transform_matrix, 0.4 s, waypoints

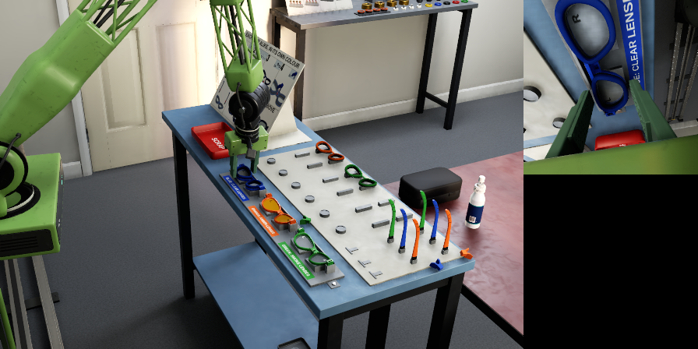R 670 163 879, -3 19 -98, -98 -18 0, 51. Base. Camera 342 -1297 1705, 22 85 -49, 97 -25 1
matrix: 0.174 -0.984 -0.034 0.670 -0.965 -0.177 0.193 0.163 -0.196 -0.001 -0.981 0.879; gripper: 0.051
base: 0.000 0.000 0.000

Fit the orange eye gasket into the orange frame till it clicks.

matrix: 0.173 -0.984 -0.032 0.676 -0.967 -0.176 0.185 0.166 -0.187 -0.001 -0.982 0.893; gripper: 0.058
base: 0.000 0.000 0.001
